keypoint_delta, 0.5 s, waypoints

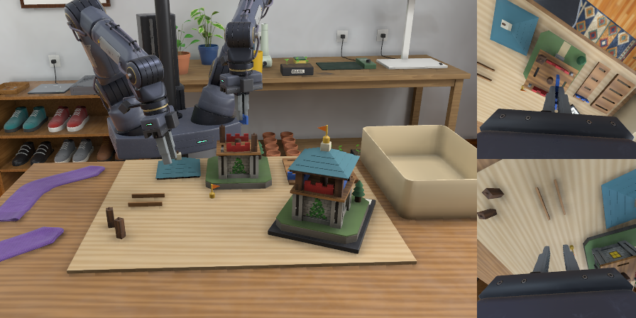R -185 444 1088, 19 98 -4, 22 0 97, 26. L 3 389 1257, 1 100 0, 90 -1 43, 5. Base. Camera 588, -1 38 92, 100 2 0

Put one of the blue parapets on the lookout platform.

R419532397516493487529493483 L442523483496500490501500508 B500500500
